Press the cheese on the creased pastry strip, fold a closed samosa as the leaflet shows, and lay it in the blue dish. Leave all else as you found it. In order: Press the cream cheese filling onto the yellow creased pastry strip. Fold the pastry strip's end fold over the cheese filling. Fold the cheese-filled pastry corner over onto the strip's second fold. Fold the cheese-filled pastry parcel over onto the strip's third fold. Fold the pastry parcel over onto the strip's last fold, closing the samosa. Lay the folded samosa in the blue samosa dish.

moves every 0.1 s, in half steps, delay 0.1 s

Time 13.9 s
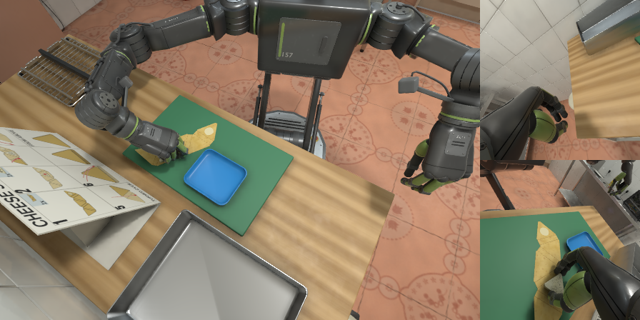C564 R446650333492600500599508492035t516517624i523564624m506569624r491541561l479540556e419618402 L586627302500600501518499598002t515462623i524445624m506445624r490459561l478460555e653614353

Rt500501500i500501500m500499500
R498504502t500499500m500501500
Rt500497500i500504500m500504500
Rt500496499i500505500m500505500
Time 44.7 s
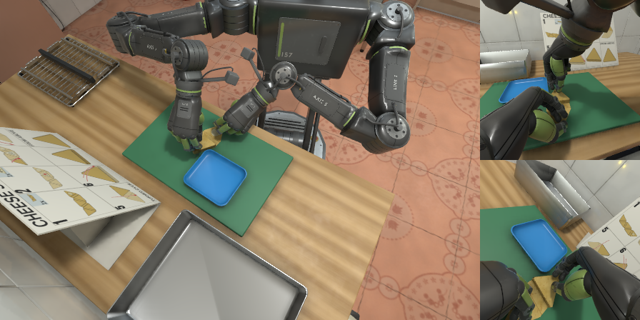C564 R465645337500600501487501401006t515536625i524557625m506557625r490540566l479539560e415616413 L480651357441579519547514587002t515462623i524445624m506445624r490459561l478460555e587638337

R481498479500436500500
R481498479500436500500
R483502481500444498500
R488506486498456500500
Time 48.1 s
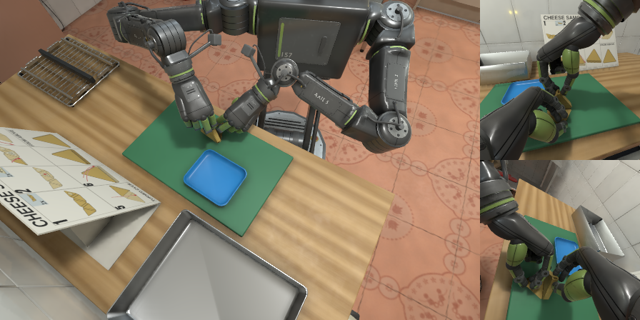C564 R473638347500600500545500411007t514536624i524560626m506556625r490541561l478540556e414615420 L482648356442579519547514587003t515462623i524445624m506444624r490459561l478460555e588636336

R514504515 L564474472
R522506524 L581478467e588490493
R526510529t501504499l501500499 L590482462e600490499
R524516528 L585486464e601492505
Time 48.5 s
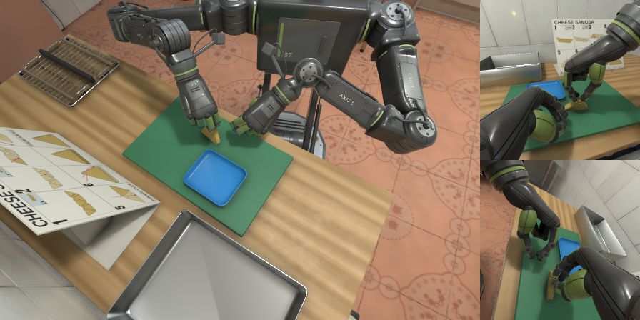C564 R475639350499600500545500411004t516538624i523558625m506556625r490541561l478540555e414615421 L495643350442579519546514588003t515462623i524445624m506444624r490459561l478460555e600634335

R520522526 L566492473
R515524521t500503499 L541494483
R508516512 L519496493
R503504505t499503499i500498500
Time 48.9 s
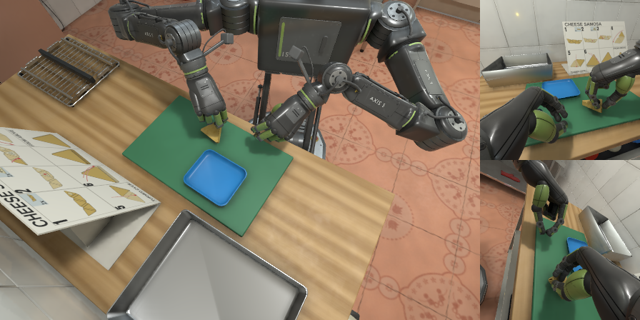C564 R479644355499600500545501411002t517539624i523556625m506556625r490541561l479540555e413616424 L508642345442579519546514587003t515462623i524445624m506444624r490459561l478460555e617633336

Rt499497501i501501501m500501501r500500502l500499503
R502498500
hold
Rt499493500i500506500m500506500r500500502l500500502
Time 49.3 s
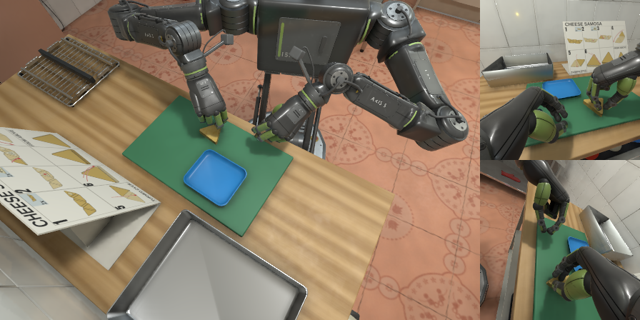C564 R479644355499600500545501411004t516538624i524556625m506557626r490541563l479539557e413616424 L508642345442579519547513587003t515462623i524445624m506444624r490459561l478460555e618633337

Rt500493500i500507500m500507500r500500502
R505496505t500494500r500500502l500500502
R510494510r500500502
R514492515
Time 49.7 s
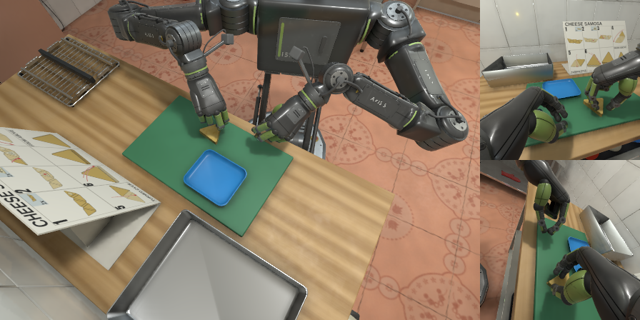C564 R480644356499600500545501411017t515531624i524563625m506563626r490541565l478539559e413616424 L508642345442579519547513587003t515462623i524445624m506444624r490459561l478460555e618633337

R512482514
R507474507
R493480491
R482492477
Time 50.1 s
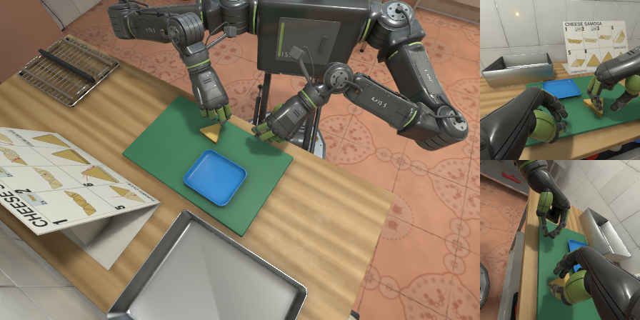C564 R480640357499600500545500411018t515531624i524563625m506564626r490541566l478539560e413615423 L508642345442579519547513587003t515462623i524445624m506444624r490459561l478460555e618633337

R478500472
R480502474
R490502486
hold
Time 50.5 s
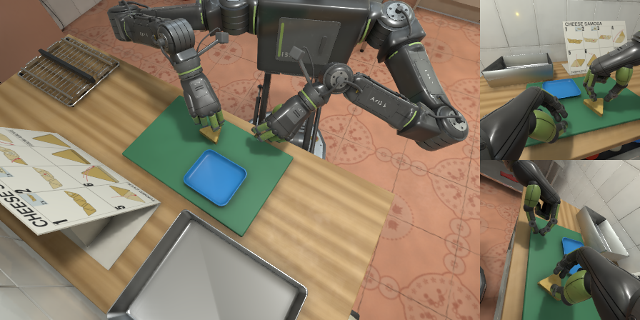C564 R476640352500600501545501411018t515531624i524563625m506564626r490541566l478539560e413616423 L508642345442579519547513588003t515462623i524445624m506444624r490459561l478460555e618633337

hold
hold
hold
hold
R498504500500506500500t500506500i500495500m500494500
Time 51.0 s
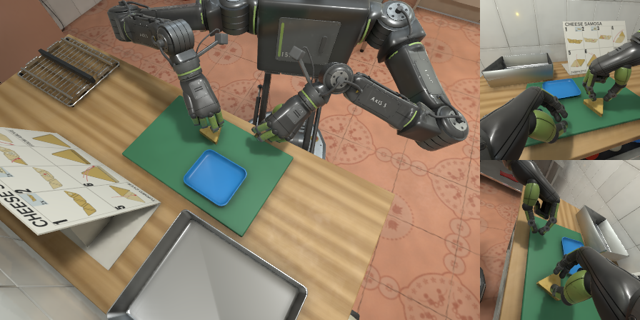C564 R476640352499600500545501411018t515531624i524563625m506564626r490541566l478539560e413616423 L508642345442579519547513587003t515462623i524445624m506444624r490459561l478460555e618633337

R495510495500512500500
R493516495500514500500i500495500m500494500
R495518495500514500500t500504499i500498499m500498499r500500499l501500499
R498522498t500504499i500498500m500498499r500500497l501501498
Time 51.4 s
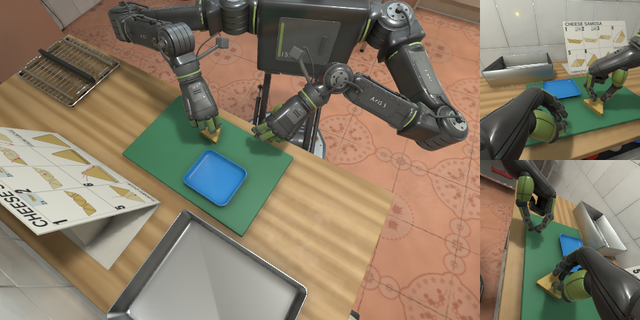C564 R475643351500600500539501408008t515536624i524559625m506558626r490541566l478539560e413616423 L508642345442579519547513587003t515462623i524445624m506444624r490459561l478460555e618633337

R502522500t499500500m500499500r500499500l501500500
R502520500r500500501l500500501
R502516502r500500502
R501514504t500499500m500502500
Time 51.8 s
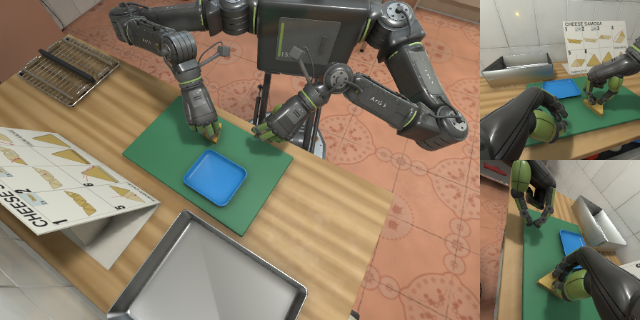C564 R474647350500600500536500407003t515537624i524556625m506555625r490540566l479539559e413617424 L508642345442579519547513587003t515462623i524445624m506444624r490459561l478460555e618633337

Ri500501500
hold
Rt500499501
Ri500501501
Rt501501500i500500501m500499500r500500499l500500499
R500506502t501503499i500499500r500500497l500500498
R500498502l501500497
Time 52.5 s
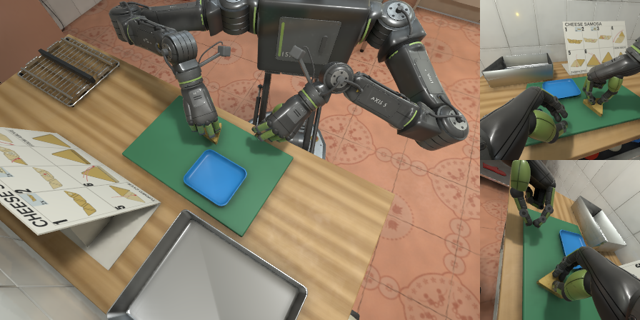C564 R474647350500600499536499407004t515538624i523556625m506557625r490540566l479539560e413617425 L508642345442579519547514587003t515462623i524445624m506444624r490459561l478460555e618633337

R500490502t500501500r500500497
R502484502t500497501i500501500m500501501r500500502l500500502
R504486501r500500502l500500502
R504492501
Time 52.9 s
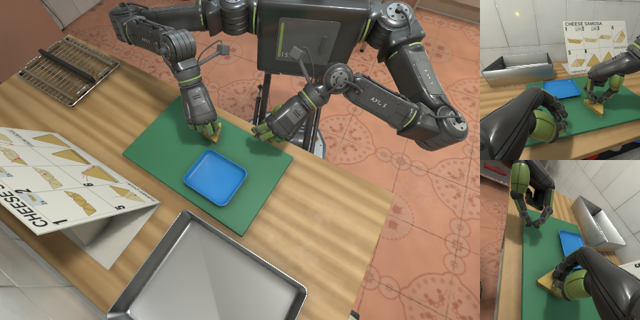C564 R474646350500600501536501407002t515540624i524556625m506556625r490540563l479539557e413617424 L508642345442579519547513588003t515462623i524445624m506444624r490459561l478460555e618633337

Rr500500501
hold
Rt500493500i500505500m500506500
R502492498t500482500i500517500m500518500
R505486495t500471500i500529500m500524500e501492492
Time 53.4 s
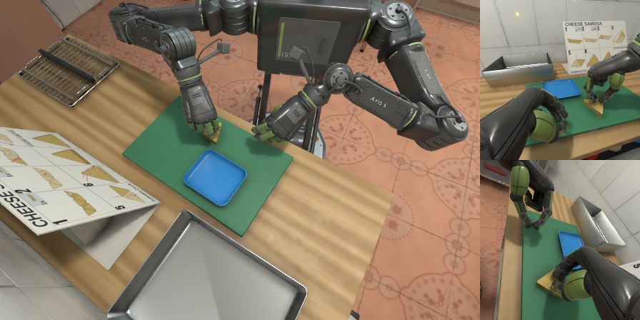C564 R474645350500600501536501407007t515536624i524558625m506558626r490540566l479539559e413617424 L508642345442579519547513587003t515462623i524445624m506444624r490459561l478460555e618633337

R506484491t500475500i500525500m500524500e502490488
R505486493
R505492497500502500500
Rm500503500
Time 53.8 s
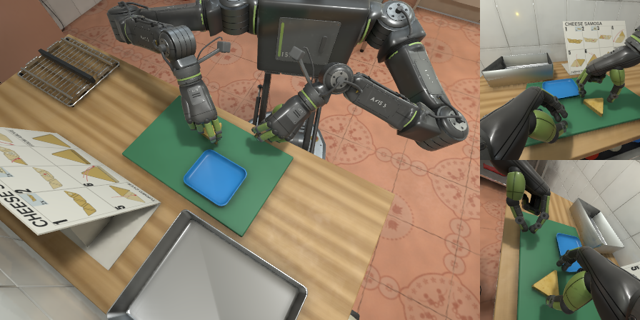C564 R475642348500600501536501407062t515508625i524586625m506585626r490540566l479539559e414615421 L508642345442579519547513587003t515462623i524445624m506444624r490459561l478460555e618633337

hold
hold
R502510502
R502524502
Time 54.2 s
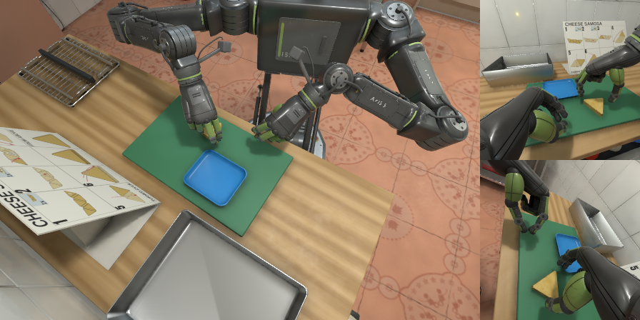C564 R475642348500600500535500406066t515506624i524587625m506588626r490540566l479539559e414615421 L508642345442579519547513587003t515462623i524445624m506444624r490459561l478460555e618633337

R502534502
R502534502
R502528502
R504520503
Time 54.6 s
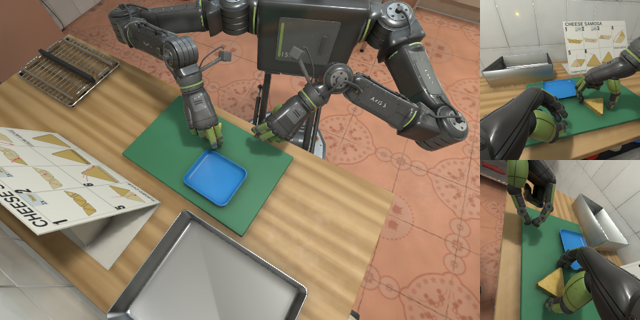C564 R475650348500600501535501406066t515506624i524587625m506588626r490540566l479539559e413617423 L508642345442579519547513587003t515462623i524445624m506444624r490459561l478460555e618633337

hold
R502506502
hold
hold
R502502500t500512500i500488500m500488500
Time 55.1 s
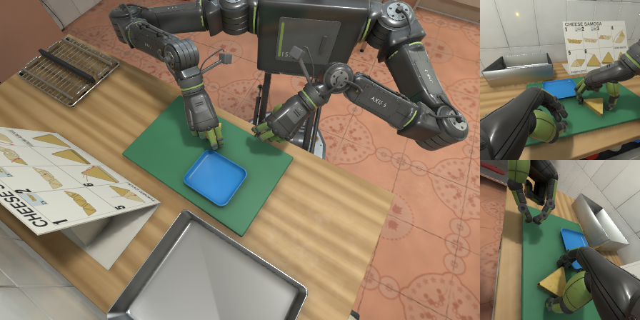C564 R475651348500600499535499406066t515506624i524587625m506587625r490540566l479539559e413618424 L508642345442579519547513587003t515462623i524445624m506444624r490459561l478460555e618633337

R502498500
Rt500512500i500488500m500488500
Rt500499500i500499500m500499500
Rt500503500i499499500r500500499l500500499
